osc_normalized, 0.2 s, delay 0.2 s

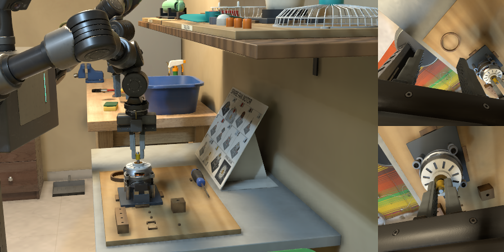R 465 -56 147, 0 0 -100, 98 20 0, 13. L 361 182 282, 1 0 -100, 76 -65 0, 55. Base. Camera 822 -1457 558, -14 96 -22, 99 14 -1

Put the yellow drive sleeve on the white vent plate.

[-0.002, 0.000, -0.027, 0.000, 0.000, 0.000, 1.00, 0.000, 0.000, 0.000, 0.000, 0.000, 0.000, 0.00, 0.000, 0.000, 0.000]
